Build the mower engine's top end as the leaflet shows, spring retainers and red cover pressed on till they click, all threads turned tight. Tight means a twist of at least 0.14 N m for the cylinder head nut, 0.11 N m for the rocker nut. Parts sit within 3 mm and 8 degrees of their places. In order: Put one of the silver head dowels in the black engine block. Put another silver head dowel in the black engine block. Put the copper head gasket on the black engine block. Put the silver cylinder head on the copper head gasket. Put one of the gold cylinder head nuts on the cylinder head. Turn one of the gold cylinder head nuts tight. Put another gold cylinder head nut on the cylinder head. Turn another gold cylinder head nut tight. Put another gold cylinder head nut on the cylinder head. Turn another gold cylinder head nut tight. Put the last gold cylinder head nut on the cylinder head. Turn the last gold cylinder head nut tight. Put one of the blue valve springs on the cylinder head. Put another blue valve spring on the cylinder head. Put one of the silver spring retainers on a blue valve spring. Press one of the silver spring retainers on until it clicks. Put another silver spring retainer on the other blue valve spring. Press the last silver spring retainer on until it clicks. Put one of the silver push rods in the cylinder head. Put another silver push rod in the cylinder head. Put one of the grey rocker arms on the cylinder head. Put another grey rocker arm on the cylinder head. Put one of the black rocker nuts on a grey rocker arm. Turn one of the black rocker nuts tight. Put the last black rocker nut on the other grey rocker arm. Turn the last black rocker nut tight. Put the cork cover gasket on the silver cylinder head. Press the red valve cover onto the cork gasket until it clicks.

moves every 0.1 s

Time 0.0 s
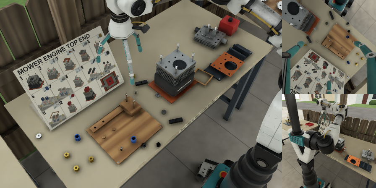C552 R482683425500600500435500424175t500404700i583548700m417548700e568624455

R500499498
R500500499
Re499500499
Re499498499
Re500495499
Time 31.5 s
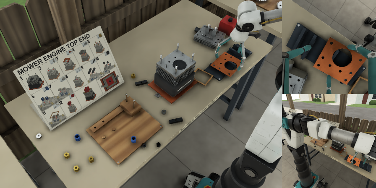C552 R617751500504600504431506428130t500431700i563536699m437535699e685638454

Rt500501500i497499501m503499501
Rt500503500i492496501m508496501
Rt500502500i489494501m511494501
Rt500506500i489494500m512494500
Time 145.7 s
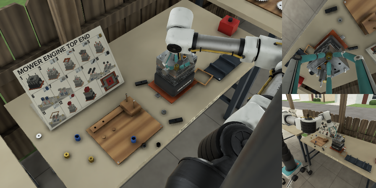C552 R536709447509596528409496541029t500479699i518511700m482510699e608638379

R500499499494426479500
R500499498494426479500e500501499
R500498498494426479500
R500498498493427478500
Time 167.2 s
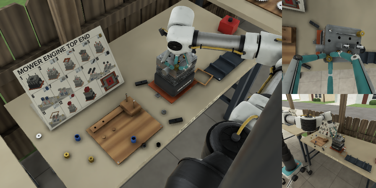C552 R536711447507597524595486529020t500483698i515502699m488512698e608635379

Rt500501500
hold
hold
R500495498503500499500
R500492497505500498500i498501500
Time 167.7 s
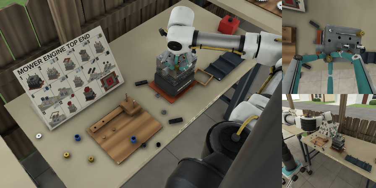C552 R536711448507597524595486529021t500484698i515503698m487513698e608635379

R500492497
hold
hold
Ri500499500
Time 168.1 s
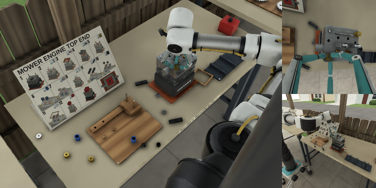C552 R536710447509596528595483528020t500484698i513504698m487513698e608635379

hold
hold
R500498499499485496500
R500499499497469491500t500501499
R500502499496456487500
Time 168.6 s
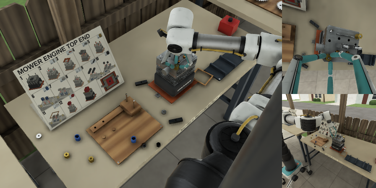C552 R536709448508596528590481539020t500483698i514503698m487513698e608635379

R500505498496453487500t500496501i498503501m498496501
R500505499495464491500t500495502i496502501m503493501
R501502499494479496500m506492501
Rt500505499i491497497m507495497
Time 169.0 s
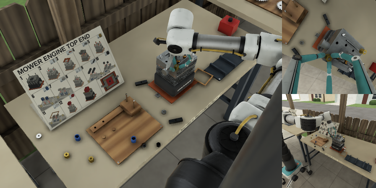C552 R536711448508596526564475573020t500479699i512506700m488508700e608634379

R500499499t500515495i482491492m515491492
Rt500521492i474486486m523487487
Rt500518493i475486487
R500498498500500500500m522486489
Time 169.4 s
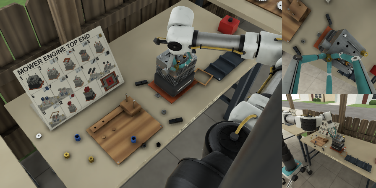C552 R536711448507597524562477575015t500483697i511506698m489507698e607634380

Rt500517494i476485488
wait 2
R500498498501508502500
R500498498502517504500
R500498498502524506500
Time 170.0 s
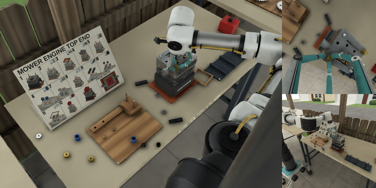C552 R536711448507597523567478571015t500484697i511505699m490507698e607634379

R499498498502527506500i475487488m521486490
R499498498503528506500i474488488m520485490
R499498498503529507500t500514496i473489488
R499497498503529507500i472490488m519482490
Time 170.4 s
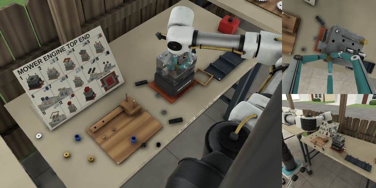C552 R536712447508597524586482548013t500486696i512503698m492509698e607634380

R499497499502527507500i470492487m517481490
R499497499502520505500
R500498498i471495488m516478489
Ri473498489m518477488
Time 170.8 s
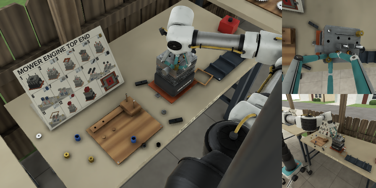C552 R536711448507597524596487525012t500487697i510500698m492511698e607634380

Ri473499489m517476488
hold
Ri471500488m515475489
Rt500510497i481495493m514486493
Rt500503499i493500498m504493498
Rt500499500i501500500m499500500
Rt500499500i501501500m499500500
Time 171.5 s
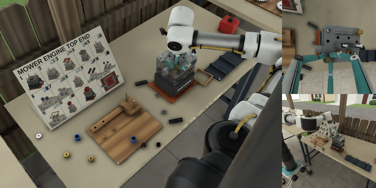C552 R536711448507597524596487524015t500485697i512501698m491512698e607634380

Rt500498500i501501500m498500500
R500498497t500498500i500502500m498500500
Ri500501499m498500500
Ri499501499
Rt500501500i498501499
R500495498502500499500t500503500
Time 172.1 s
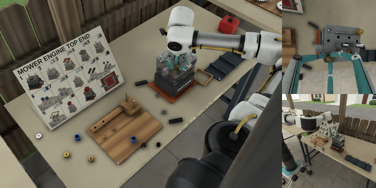C552 R536711448507597524596487524020t500483697i515502698m488512698e607634379

R500492497504500499500
R500492497504500499500
Ri497500499
Rt500501499
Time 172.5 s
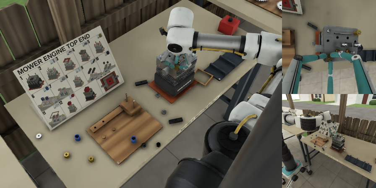C552 R536710447508596527596485524018t500485697i513503698m488513698e608634379

Ri499500500
Ri501500500
hold
R500499498500498499500t500502500
R500499498499483495500
R500499498497467490500e500502501
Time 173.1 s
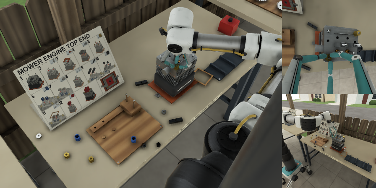C552 R536709447508596528595484527017t500485697i513503698m488513698e608634379

R500502498496453486500
R501505499495449485500t500495502i499504502m498496501
R501505500495461490500i497503502m499495501
R501503500494476495500t500495502i501505501m500495501
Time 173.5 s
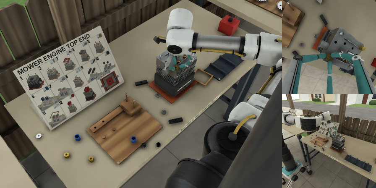C552 R536711448509596527568474569020t500482699i513506699m487509699e608634379

R500500499495490499500m503497501
Rm504498500
Rm505497500
Rt500507498i491494497m509494496
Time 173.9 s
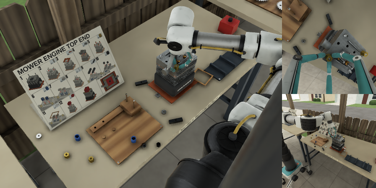C552 R536711447507597524562477575021t500480699i515509699m488507700e607634379

Rt500516495i480488492m519488491
Rt500522492i473484488m527484486
hold
Rt500519493
R500498499501502500500
R500498499501509502500
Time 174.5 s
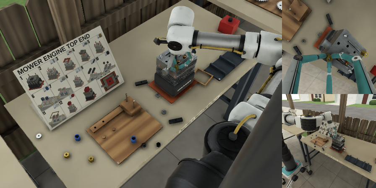C552 R536711447507597523562477575015t500484698i511507698m490507699e607634380

R499498499502517504500
R499498499502524506500m525484487
R499498499503527507500i474486488m525483487
R499498499503529507500i474488488m524482487
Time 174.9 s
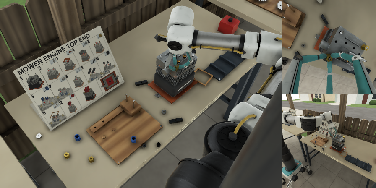C552 R536711447507597523577480560013t500487697i512505698m491508699e607634380

R499498499503529507500t500515495i473489488m524480486
R499498499503529507500i472491488
R499498499503527507500i471492488m522478487
R499497499502520505500i469494488m520477488
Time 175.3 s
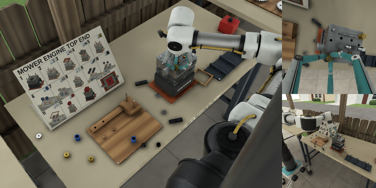C552 R536712447507597523593485534014t500486697i514502698m494510699e607634379

Ri469495488m519475488
R500498498i470497488m519474487
Ri472499489m519473487
Ri471501489m519472487
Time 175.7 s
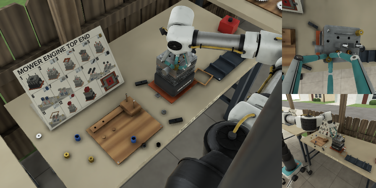C552 R536711448507597524596487524012t500487697i511501698m492511699e607634380

hold
Rt500510497i480499493m515481492
Rt500503499i494500498m504494498
Rt500499500i501500500m500501500
Rt500499500i501501500m499500500
Rt500498500i501501500m498500500
Rt500498500i501502500
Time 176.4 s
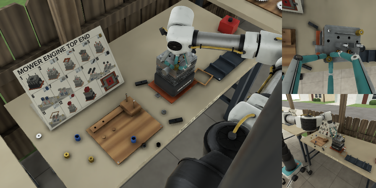C552 R536711448507597524596487524017t500485697i514502698m490513700e607634380

Rt500497500m497500500
Rt500498500i500502499
Rt500501500
Rt500503500
R500498498
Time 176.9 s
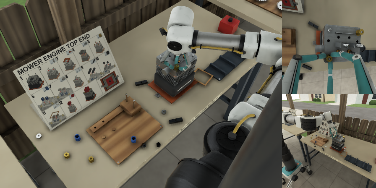C552 R536711448507597524596487524020t500484697i515504698m488512700e607634379

R500495498503500499500
R500492497505500499500e503503498
R500492497
Ri499499500
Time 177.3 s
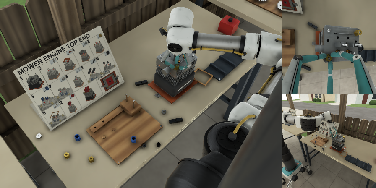C552 R536710447508596527596485524020t500484697i515504698m488513700e608634379

Rt500501499
hold
Rt500502499
hold
R500498498500497498500
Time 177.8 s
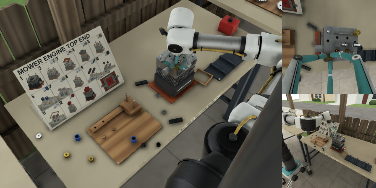C552 R536709447508596528596485524019t500485697i514503698m488513700e608635379

R500499499499482494500
R500500499497465489500
R500503498496451486500t500502500
R501505498495449485500t500494503i498504502m501494500
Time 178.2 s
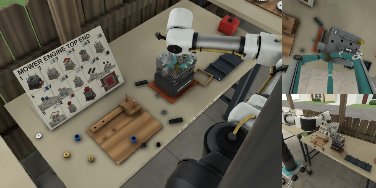C552 R536710447509596528580477556019t500485697i514503698m488512700e608634379

R501504499494462490500t500493503i497503502m502493500
R501502500494478495500i501505501m503494500
R500500500495491499500t500499500i499501500m500499500
Rt500510497i489494495m511494495
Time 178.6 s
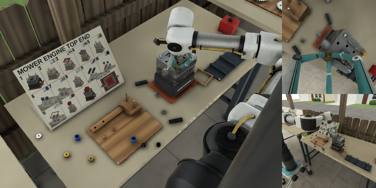C552 R536711448508597524561476575021t500479699i513508699m488507700e607634379

Rt500518494i478487491m521488490
Rt500522492i473484487m527484486
Rt500516494i478487490m523487489
Rt500516495
Rt500518494i476486489m525485488
Rt500519494i475485488m526484488
R499497498
Rm526484487
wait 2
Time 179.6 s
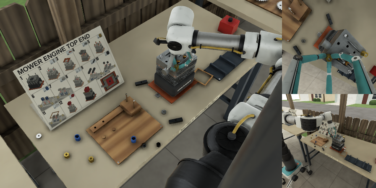C552 R536711448507597523561477576015t500483698i511507699m490506699e607634380

R499497498501508502500
R499497498502517504500
R499497498502524506500
R499497498503528507500i474485487m525483487
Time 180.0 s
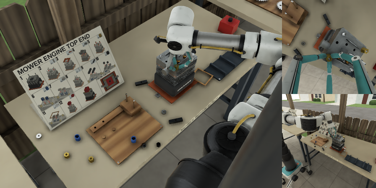C552 R536711447507597523571479567014t500484698i512505699m490508699e607634380

R499497499503529507500i473486487
R499497499503530507500i472488487m524480487
R499497498503530507500t500515494i471489487
R499497498503528507500i470491487m522478487
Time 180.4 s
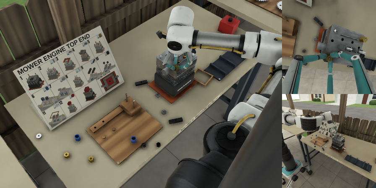C552 R536711447507597523589483541013t500486697i513502698m493510699e607634380

R499497499502521505500i469493487m520477487
Ri469494487m520475487
Rt500515495i471497488m520474487
hold
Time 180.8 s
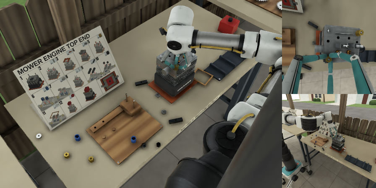C552 R536711448507597523596487524012t500487697i510501698m492511699e607634380

Ri470499488m519472487
hold
Rt500511497i480494492m518484491
Rt500504499i492500498m505492498
Rt500499500i501500500m500501500
Rt500499500i501501500m499500500
